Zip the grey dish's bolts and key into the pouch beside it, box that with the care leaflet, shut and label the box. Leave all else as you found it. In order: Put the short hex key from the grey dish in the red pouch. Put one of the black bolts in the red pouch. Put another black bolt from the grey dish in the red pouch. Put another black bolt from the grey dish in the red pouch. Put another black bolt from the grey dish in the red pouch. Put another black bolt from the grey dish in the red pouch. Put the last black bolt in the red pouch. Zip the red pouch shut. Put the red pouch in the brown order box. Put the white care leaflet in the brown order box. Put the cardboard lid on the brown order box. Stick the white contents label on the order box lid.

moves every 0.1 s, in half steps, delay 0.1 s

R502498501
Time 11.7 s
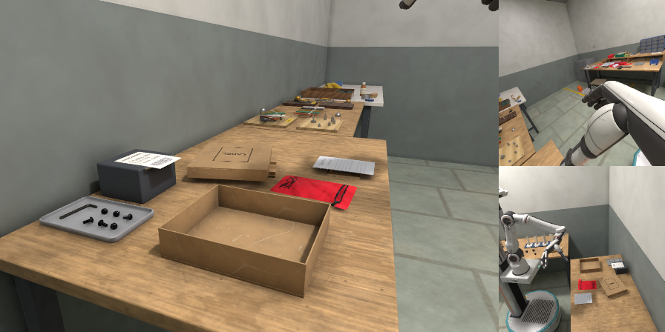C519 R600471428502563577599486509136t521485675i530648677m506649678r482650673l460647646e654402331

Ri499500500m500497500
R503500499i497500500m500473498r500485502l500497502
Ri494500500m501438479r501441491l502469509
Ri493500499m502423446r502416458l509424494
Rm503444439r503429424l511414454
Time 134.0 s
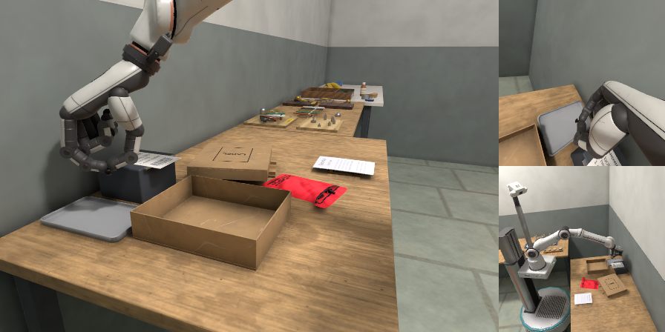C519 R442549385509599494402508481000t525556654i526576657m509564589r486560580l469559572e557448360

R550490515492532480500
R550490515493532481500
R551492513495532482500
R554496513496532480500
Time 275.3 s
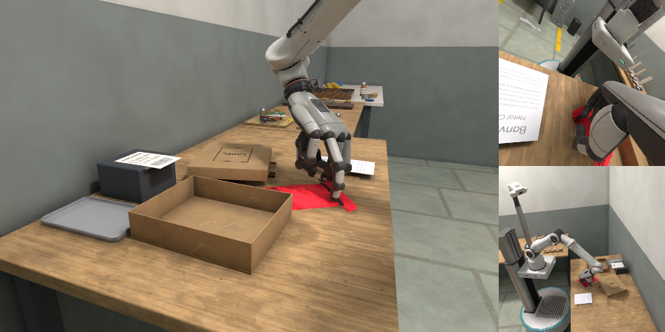C519 R540563420487599496559504419004t524548655i525586657m508562605r482601667l470555584e580438383

R503482499498530495500r504455433
R503496499498536495500
R502498496498536495500
R502498496498534495500r500500497
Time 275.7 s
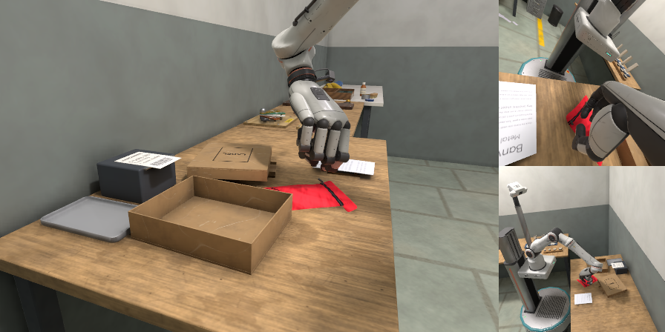C519 R540561420491600497537501407004t524548655i525586657m508562605r486556600l470555584e583437384

R501498498498536495500r500500497
R501498498497536496500r500500497
R501498498497536496500r500500497
R503498499498534495500r500500497
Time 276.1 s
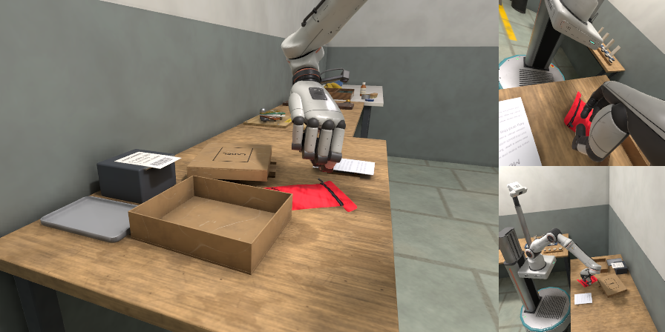C519 R540560419494600498510499401004t524548655i525586657m508562605r486556597l470555584e586437385

R503496499500536496500
R502496496500536496500i501499500r500501498
R501496498499536497500
R501500498499536497500
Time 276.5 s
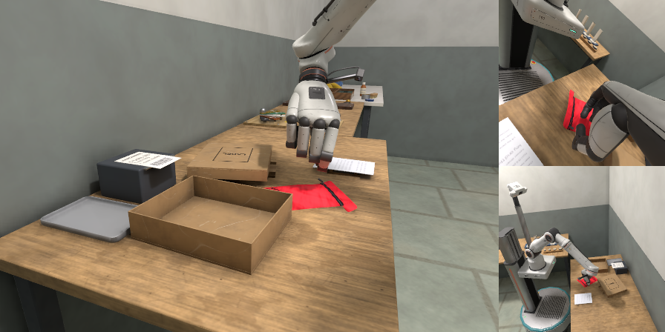C519 R540560419498600499483498402004t524548655i526585657m508562605r486557594l470555584e589434386

R500500500499536497500
R502502501498534499500
R502502501499536502500i499500500
R501504503501536503500
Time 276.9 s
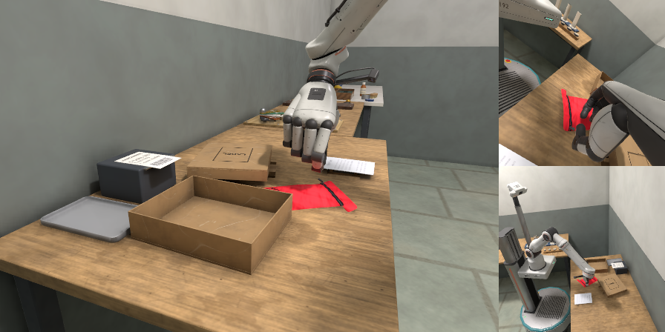C519 R540561420499600498456498410004t524548655i526585657m508562605r486557594l470555584e593431385

R501502503501536503500
R503504504500536500500
R501502503500536500500
R500502500501534503500
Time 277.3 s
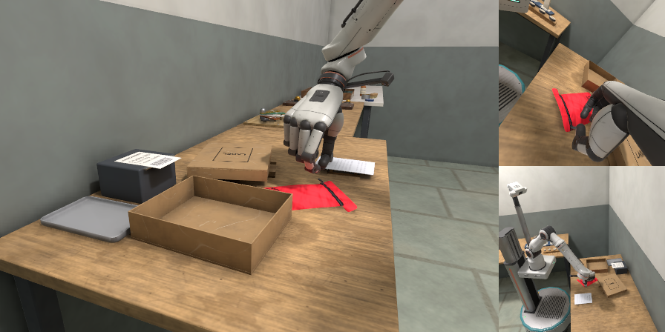C519 R540562421499600498433498426004t524548655i526585657m508562605r486557594l470555584e597428384

R502504501501536503500
R501504503502536501500
R501502503502536501500
R500502500502534501500
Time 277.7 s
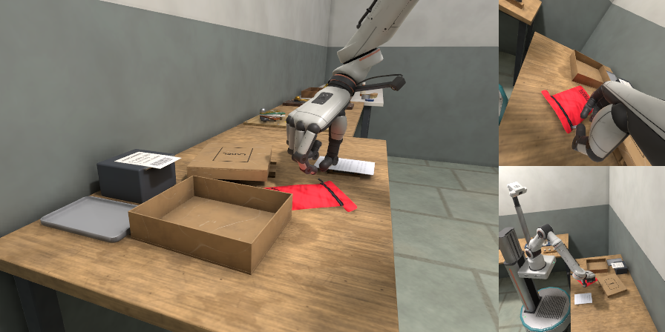C519 R540563421498600499415498447004t524548655i526585657m508562605r486557594l470555584e600424381

R502502501499532502500
R502502501499528502500
R502502501502522501500
hold
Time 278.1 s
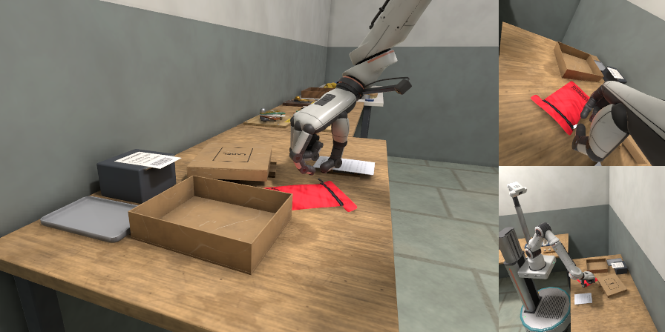C519 R540564422498600499406497467004t524548655i526585657m508562605r486557594l470555584e602422379

hold
R501498498500500500500
hold
hold
R503500499501514503500
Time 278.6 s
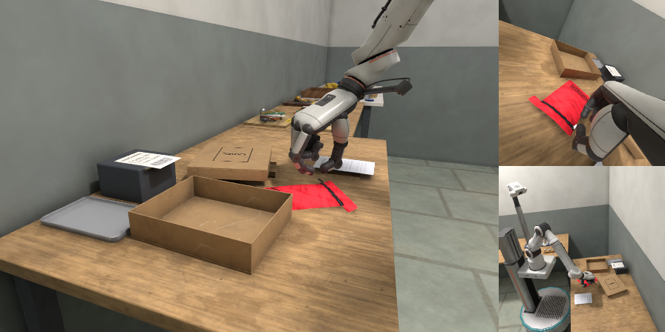C519 R540564422498600500405498468004t524548655i526585657m508562605r486557594l470555584e602421379

R505502498501528503500
R508502497499534502500i501500500
R507502499499536502500
R506502501501538503500
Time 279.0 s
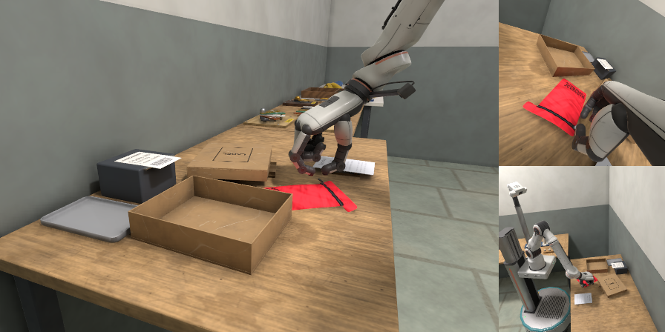C519 R541565422496600500400496492004t524548655i526585657m508562605r486557594l470555584e604418376

R505502498501536503500
R505504498501532503500i499500500
R504506500502526501500
R504510500502514501500
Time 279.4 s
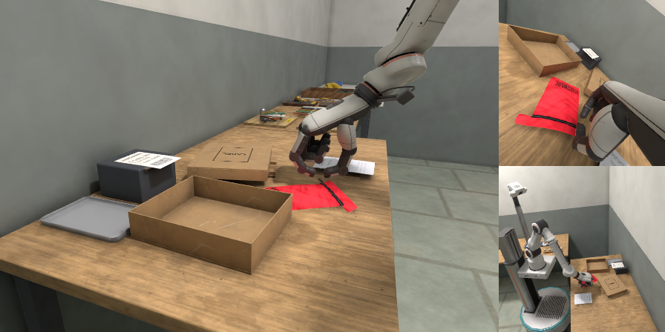C519 R542566422495600501402495517004t524548655i526585657m508562605r486557594l470555584e605416373

R503514499502504501500
R501516498
R501514498500500500500
hold
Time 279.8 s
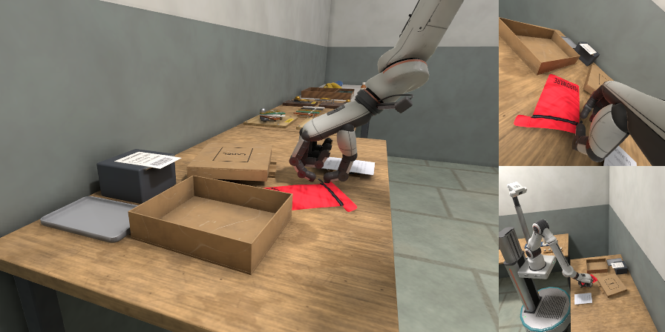C519 R542570422495600501402495519004t524548655i526585657m508562605r486557594l470555584e604418375

hold
R500498500
hold
Rt500503500i500497500
Rt500505500i500495500
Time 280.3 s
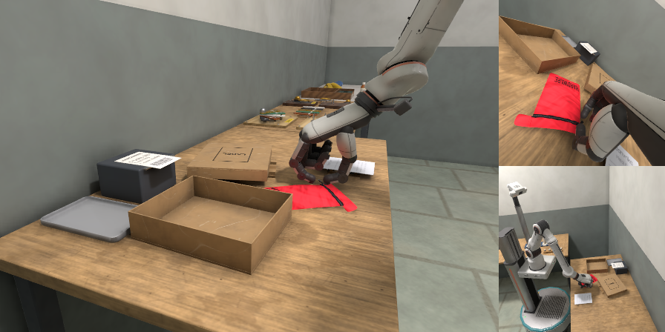C519 R542570422495600501402495519004t524548655i526585657m508562605r486557594l470555584e604418375

R502500501i500495500
Rt500504500i500494500
Rt500503500i500494500
Rt500503500
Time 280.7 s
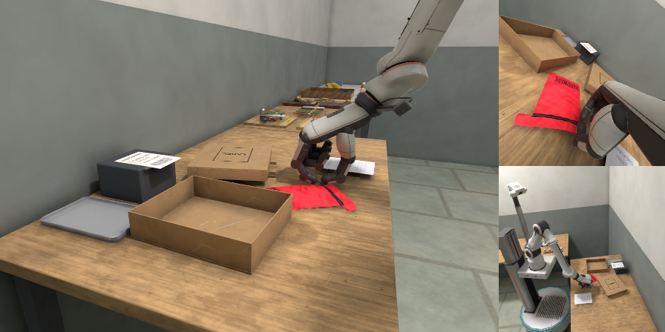C519 R542570422495600501402495519000t524554655i526579658m508561605r486557594l470555584e604418375

Rt500504500i501494499
Rt500504500i501494499
Rt500504500i501494499
Rt500505499
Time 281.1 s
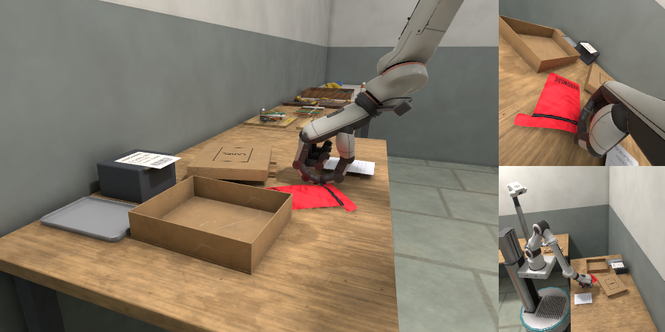C519 R542570422495600501402495519000t524557655i527574658m508561605r486557594l470555584e604418375

Rt500505499i500496498
Rt500506499
Rt501505497i501494496r500500499
Rt502514492i503485491m500500496r500500496l501501497
Rt504522486i505477484l501501496
Rt504525484i505475482m500500495r500500496
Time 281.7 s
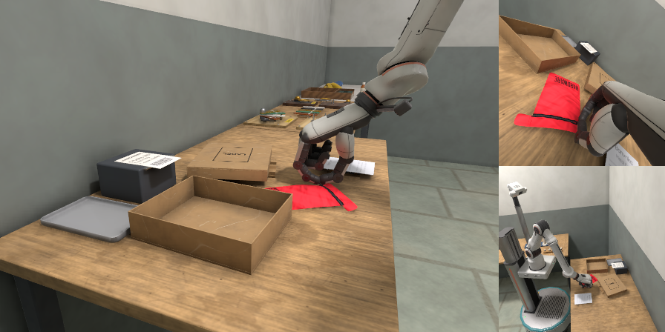C519 R542570422495600501402495519000t524559655i528574658m509562602r486557591l470556582e604418375

R501496498m500500495r500500496l501501496
R501492498i505476483r500500496
R501488498m500500496r500501496l501501497
R501488498m500500496r500501496l500501497
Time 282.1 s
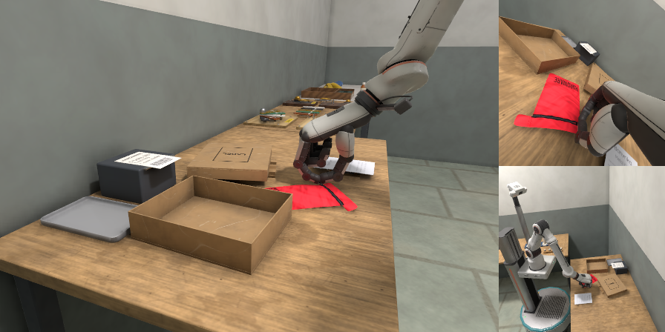C519 R542569422495600502402494519000t523559655i527574657m509562597r486557587l470557578e604417374

R501488498m500500496r500501496l500501497
R500488500m500500496r500501496l500501497
R502490501m500501496r500501496l500501497
hold
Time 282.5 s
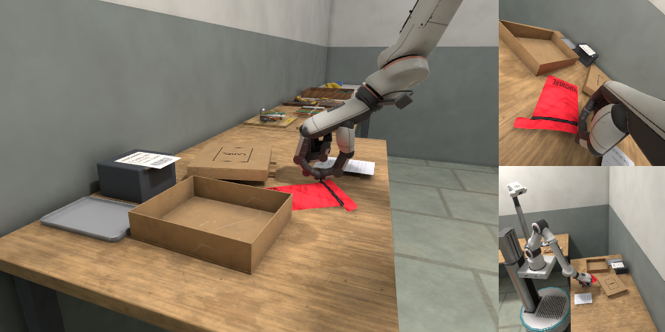C519 R542567422495600502402494519000t523559655i527574657m509562592r486558582l469559574e605416373

Rm500502497r499502498
R501500498l500500499
Rr499497504
Rr500499507
Rr500499508
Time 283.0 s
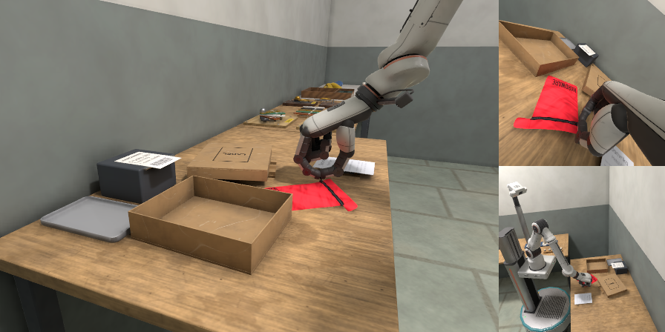C519 R542567422495600501402495519000t523559655i527574657m509564589r486558582l469559572e605416373

Rr498499508
Rr497500508
Rr497500508
Rr499501509
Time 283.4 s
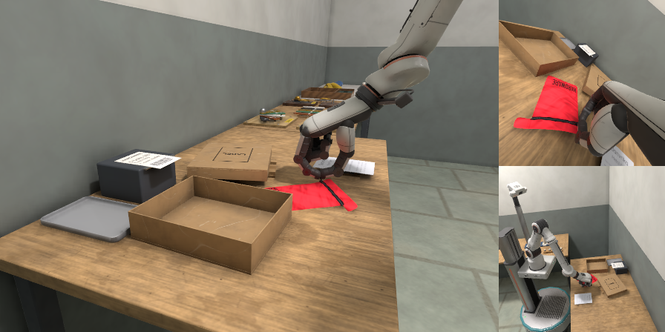C519 R542567422495600501402495519000t523559655i527574657m509564589r484557592l468559572e605416373

Rr500501509
Rr500502509
Rr500502509
Rr500503509
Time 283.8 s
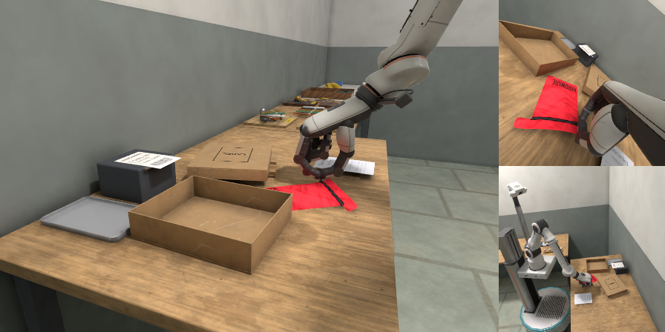C519 R542567422495600501402495519000t523559655i527574657m509564589r483558604l468559572e605416373

Rr500504509
Rr500504509
Rr500505509
R501498498502488501500r500505509
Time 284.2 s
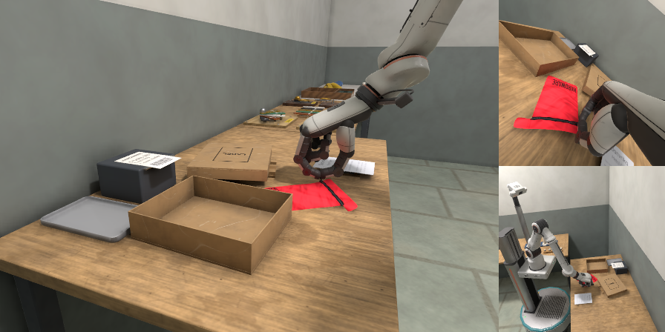C519 R542567422495600501402495519000t523559655i527574657m509564589r483563616l469559572e605416373

R500496500502472501500r500506509
R502496501502464501500r500507509
R503498499502462501500r500507509
R501498498502462501500r500508508
